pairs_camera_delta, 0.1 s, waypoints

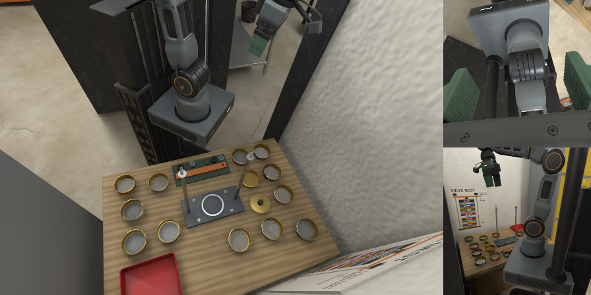R 110 -287 556, -26 48 84, -44 72 -54, 94. Base. Camera 807, 8 -57 -82

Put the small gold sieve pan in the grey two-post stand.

position x=+0 y=-1 z=+0 | base forward=-2 left=+0 turn_left=-2.1
